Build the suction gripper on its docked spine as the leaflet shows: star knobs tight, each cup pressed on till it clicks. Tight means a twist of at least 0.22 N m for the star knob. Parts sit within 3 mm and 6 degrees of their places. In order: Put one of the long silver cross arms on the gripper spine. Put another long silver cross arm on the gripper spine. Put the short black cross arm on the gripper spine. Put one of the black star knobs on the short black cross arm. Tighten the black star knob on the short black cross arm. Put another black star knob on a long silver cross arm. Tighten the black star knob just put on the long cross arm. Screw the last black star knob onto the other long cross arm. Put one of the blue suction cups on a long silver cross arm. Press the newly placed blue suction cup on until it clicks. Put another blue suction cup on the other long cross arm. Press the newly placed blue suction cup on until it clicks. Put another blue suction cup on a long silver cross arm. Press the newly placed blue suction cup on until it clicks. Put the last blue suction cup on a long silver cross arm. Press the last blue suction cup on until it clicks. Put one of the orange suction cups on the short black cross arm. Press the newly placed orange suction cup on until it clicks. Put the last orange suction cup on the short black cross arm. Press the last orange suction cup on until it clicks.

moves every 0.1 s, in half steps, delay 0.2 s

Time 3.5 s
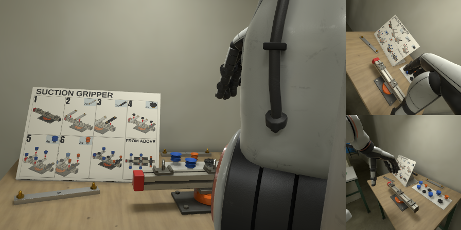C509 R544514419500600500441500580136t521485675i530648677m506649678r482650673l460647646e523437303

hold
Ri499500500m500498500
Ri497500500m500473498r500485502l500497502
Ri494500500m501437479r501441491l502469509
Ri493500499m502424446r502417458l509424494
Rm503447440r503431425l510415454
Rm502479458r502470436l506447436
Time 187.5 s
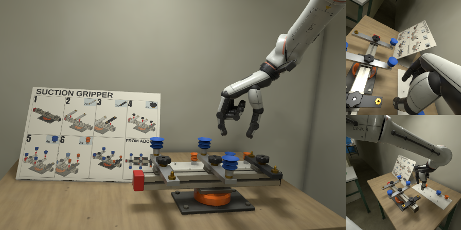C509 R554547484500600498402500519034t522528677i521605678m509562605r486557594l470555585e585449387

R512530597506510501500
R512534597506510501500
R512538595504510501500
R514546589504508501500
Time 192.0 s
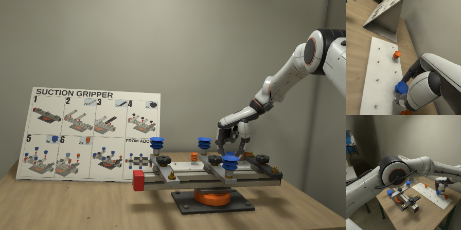C509 R561579528500600499405500531016t522540677i522591678m510564589r486560580l469559572e588488423

R484414468
R476412452
R468424438
R460434428498498500500
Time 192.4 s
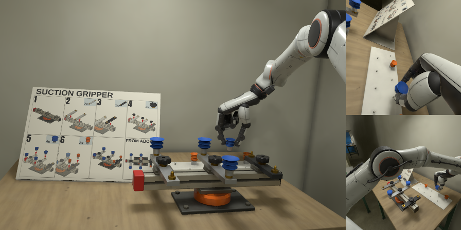C509 R558563524500600500405500531016t522540677i522590678m510564589r486560580l469559572e587478418

R457442423498494500500
R458450419498492500500
R457454415498492500500
R453460412498492500500
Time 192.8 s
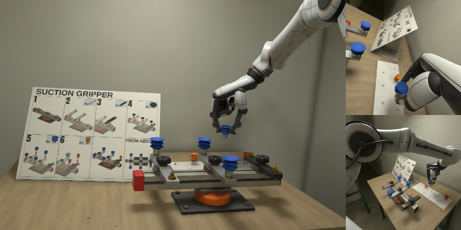C509 R548548506500600501404500528016t522540677i522590678m510564589r486560580l469559572e583458401

R453464412498490500500
R454470410496490501500
R454472410496492501500
R454476410498492500500
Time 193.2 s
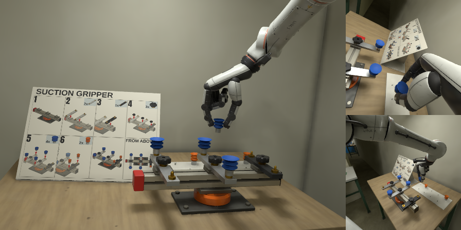C509 R538541487500600501403500522016t522540677i522590678m510564589r486560580l469559572e580448385

R452478408498490500500
R452482408496490501500
R452486410496492501500
R452488410498492500500
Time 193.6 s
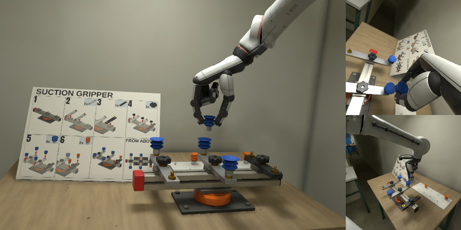C509 R528536468500600501401500516016t522540677i522590678m510564589r486560580l469559572e579441370

R452490408498490500500
R454494408498490502500
R454500410498492502500
R454504410498494502500
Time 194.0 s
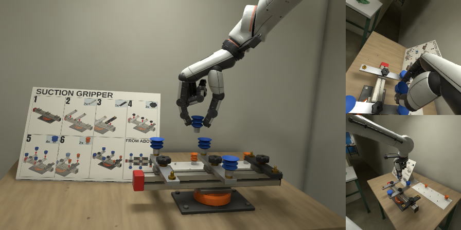C509 R518535450501600501401501510016t522540677i522590678m510564589r486560580l469559572e580438359

R454510410498494502500
R455520413
R460530420
R471538443
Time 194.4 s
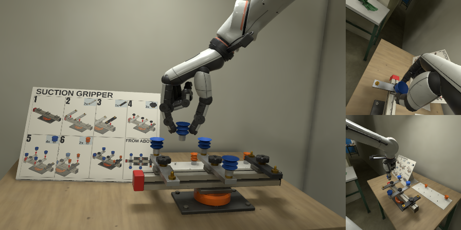C509 R507536431501600501400501506016t522540677i522590678m510564589r486560580l469559572e582437348

R484538468
R495524487
hold
R502498500
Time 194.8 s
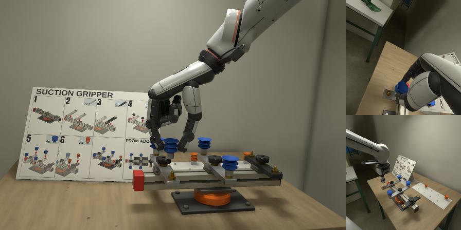C509 R502544420501600500400501506016t522540677i522590678m510564589r486560580l469559572e584437344

hold
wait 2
R502500500
R502502502
hold
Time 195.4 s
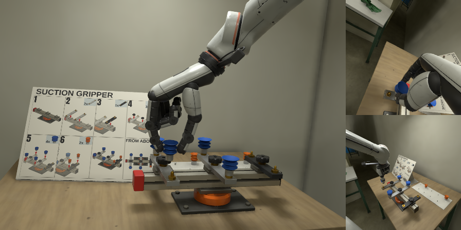C509 R502545420500600500400500506016t522540677i522590678m510564589r486560580l469559572e584437344

hold
hold
R508508490498500498500
R512518480499500496500t500507498
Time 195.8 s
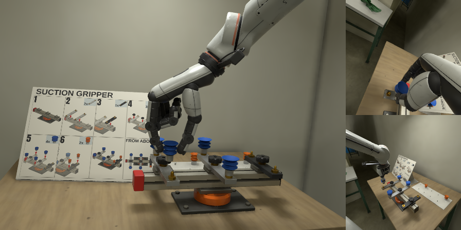C509 R502545420500600500400500506016t522540677i522590678m510564589r486560580l469559572e584437344

R510522482499500496500
R506520491
R503522497
R502520500
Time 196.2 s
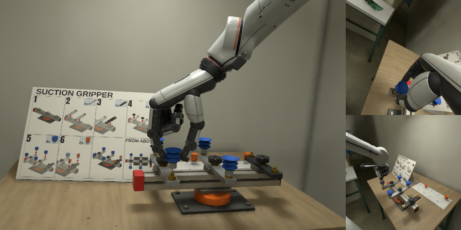C509 R504550417503600499400503506017t521540676i522591678m510564589r486560580l469559572e584437344

R502512500
hold
hold
hold
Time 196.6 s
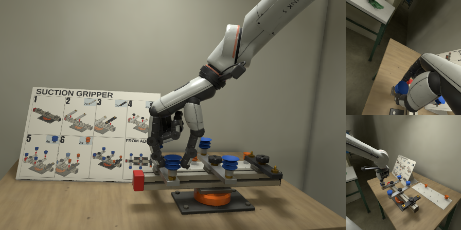C509 R504553417503600499400503506018t521539676i521593679m510564589r486560580l469559572e583437345

Rt500504499i500495499
Rt500500501i500499500
Rt500499500i500501500
Rt500499500i500501500
Rt500498499i500502499
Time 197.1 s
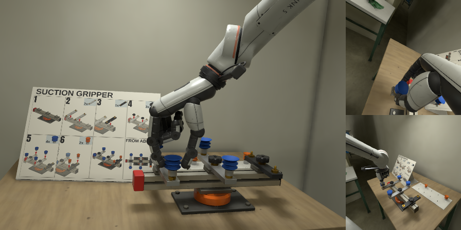C509 R504553417503600499400503506021t521537677i521594679m510564589r486560580l469559572e583437345

Rt500497500i500502500
Rt500494500i500508500m500498506r500500504l501498504
Rt500496500i500506500m500499508r500498505
Rm499499508r500497510l501497508
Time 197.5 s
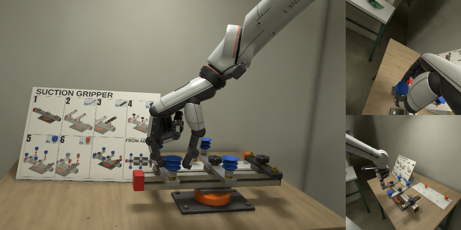C509 R504553417503600499400503506026t521534677i521598679m510564590r486560581l469559573e583437345

Ri500500499m499500509l500499505
R500486500i500499500m500499507r500500505l500500505
R500464500m500499505r500500503l501500502
R510454500m500500503r500500503l501500502
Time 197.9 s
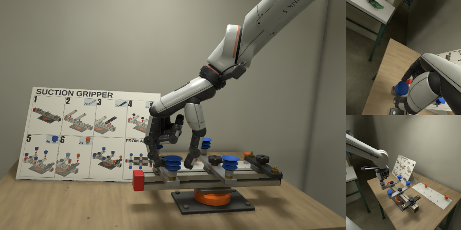C509 R504552417503600499400503506029t521532676i521602678m509562602r486558590l469556581e583437345

R525462499502500502500m500500503l501500502
R537480498l500500502
R543496499502500502500
R535510499500500502500l500499501
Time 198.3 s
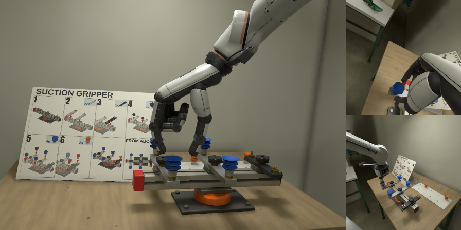C509 R507544417501600500400501506029t521532676i521602678m509561605r486558593l470556583e586437340

R518520500
R504524501
R500526500l501500500
R504530499
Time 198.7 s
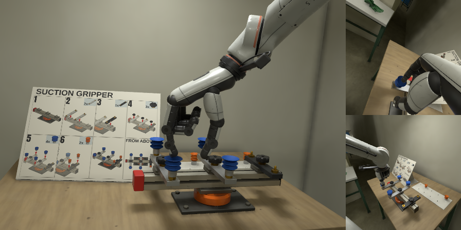C509 R512546417499600500400499506028t521532676i521601678m509561605r486558593l469555584e587437337

hold
Ri500502501
hold
Ri500503501
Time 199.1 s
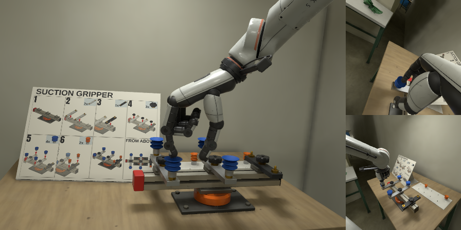C509 R512547417497600500400497506028t521532676i522599677m509561605r486558593l470555584e587437338

R504512499t501502500i500500501
R504490499t501510499i501492499m500500497r500500498l500500498
R503466513t502519496i502482496m500499495r500500496l501500496
R505448536501500496500t502523494i503478494r500500496
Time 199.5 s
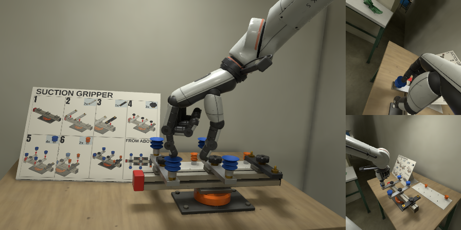C509 R513546417498600499400498506024t522535676i522599678m509561605r486558593l470555584e587437337

R507452563500502498500t499493502i498507502m500501503r500500503l500500502
R510468586t498485504m500500503r500500503l500500503
R513484603m500501503r500500503
R514496607500502500500m499500501l500500501
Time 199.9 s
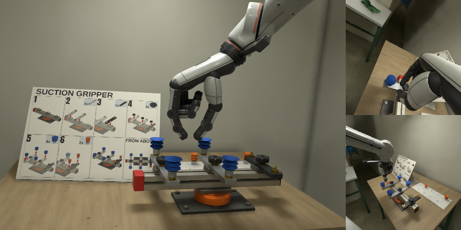C509 R514537429500600500400500507017t522540676i522594678m509561604r486557593l470555584e584437343

R514504605500504500500
R514508605
R512514605502502498500
R513518603504504499500
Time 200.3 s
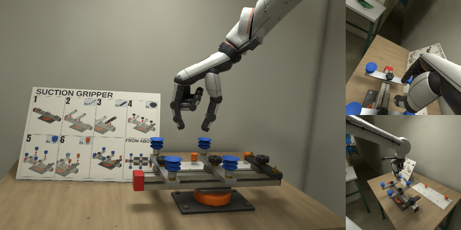C509 R517537450500600499400500508024t521535677i521598678m509561605r486557593l470555584e580438358

R513520603
R515520603
R513526601502502500500
R512528599504504501500
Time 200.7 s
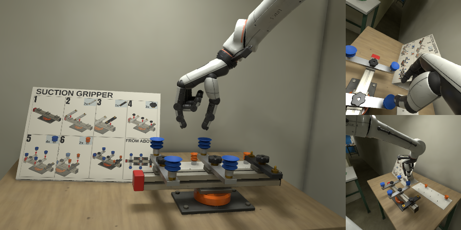C509 R520541476501600499400501510024t521535677i521598678m509561605r486557593l470555584e575447383

R512532597
R514536599504502501500
R512542597504504501500
R511546594i500501500
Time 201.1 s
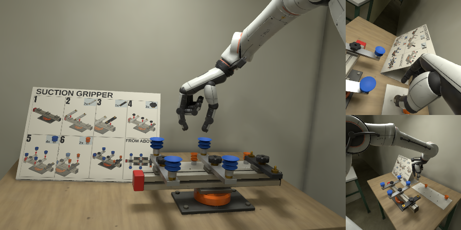C509 R523549498501600499401501511024t521535677i521598678m509561605r486557593l470555584e574460402

R510552588504502501500i501501500
R510562580504502501500
R507566561
R504560538504502501500i499500500
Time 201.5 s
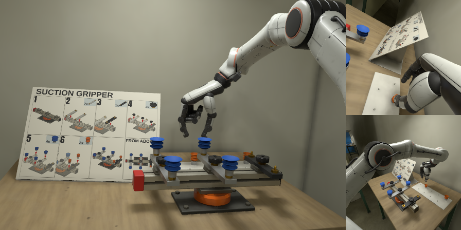C509 R525559516501600498401501513024t521534677i522598678m509561605r486557593l470555584e573475415

R501540516
R499514504504502501500
hold
hold
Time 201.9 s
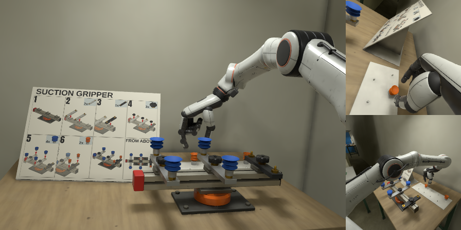C509 R526570523501600499401501514024t521534677i522599678m508561605r486557593l470555584e573489423

hold
hold
hold
R499498496
hold
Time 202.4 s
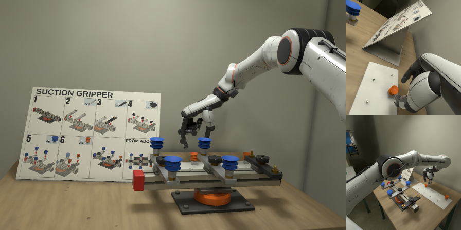C509 R526570523500600500401500514024t521534677i522599678m508561605r486557593l470555584e573488423

hold
hold
R503510488
R504522480
R503530484
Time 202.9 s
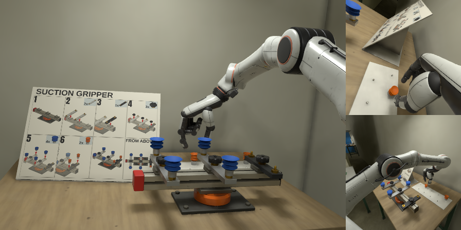C509 R526570523500600500401500514024t521534677i522599678m508561605r486557593l470555584e573488423

R502532492
R501530496
R500522498
hold
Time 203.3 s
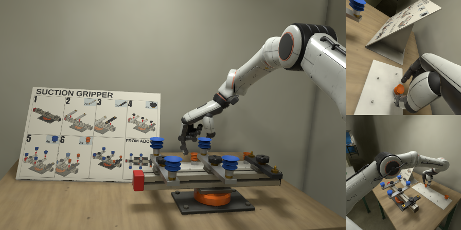C509 R526577521500600500401500514024t521534677i522599678m508561605r486557593l470555584e573486422

hold
Rt500504500i499496500
Rt501510500i500490500
Rt500513500i500487500
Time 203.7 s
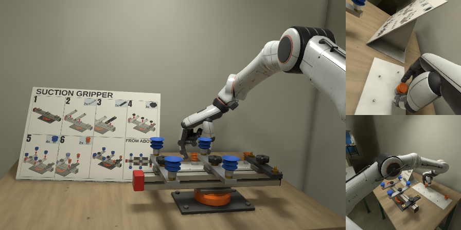C509 R526580521500600500401500514024t521534677i522599678m508561605r486557593l470555584e573487423

Rt500505499i500494499m500501500l501500499
Ri500497499m500501501l501500500
Rt501504498i501494498m500500499r500500499l500500499
Rt501508498i501491498m500500495r500500496l500501497
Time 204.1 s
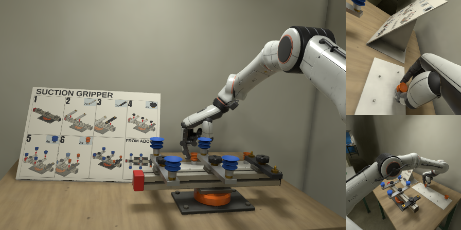C509 R526580521500600500401500514011t521544677i522589679m509561605r486557593l470555584e573487423

Rl501501496
Rm500500495r500500496l501501496
Rm500500496r500500496l501501497
Rm500500496r500500496l501501497
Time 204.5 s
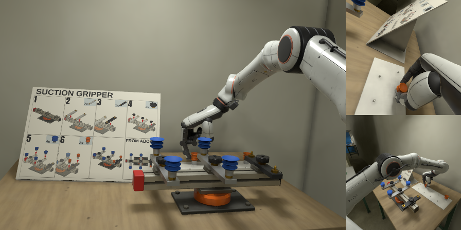C509 R526580521500600500401500514009t522544676i522587678m509562601r486557590l470556581e573487423

Rm500500496r500501496l500501497
Rm500500496r499501496l500501497
R500496498m500500496r499501496l500501497
R501478496m500500496r499501496l500501497
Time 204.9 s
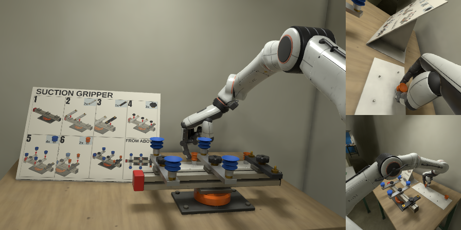C509 R526580521500600500401500514008t522545676i522586678m509563596r486558585l470558576e573487423

R503454495m500500496
R512428484m500501496r500502498l500501498
R521416470
R532420454
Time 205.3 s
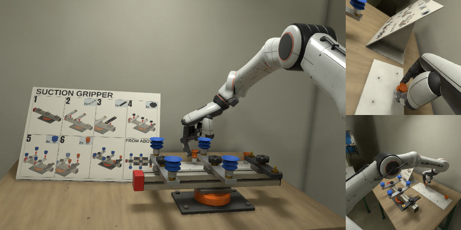C509 R527573520500600500401500514008t522545676i522586678m509563591r486559581l469559573e574482420

R541430443t500507499r499502499
R549438435
R552446429
R553454425
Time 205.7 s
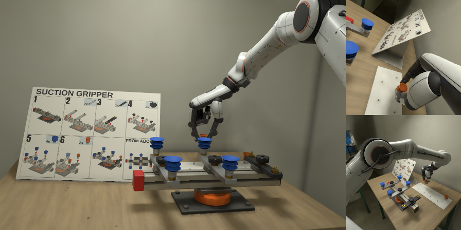C509 R533559512500600501401500515009t522545676i522586678m509564589r486560580l469560572e577469412

R555462426
R558466422
R560472421
R558478422
